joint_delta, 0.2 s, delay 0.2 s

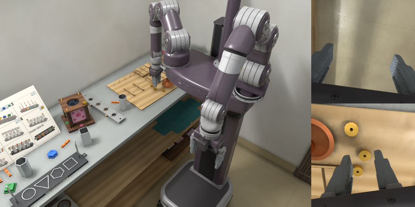R joints 121 53 45 80 -3 2 -39, -106 -463 70, 0 1 -100, 98 19 0, 37. L joints 3 11 33 106 0 30 -3, 388 207 333, 0 0 -100, 0 100 0, 94. Torso joints 904. Base. Camera 961 483 1108, -57 -51 -65, -66 75 -1

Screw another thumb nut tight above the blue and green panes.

R494491537461454509551500 L499500500501499500502500 B500500500
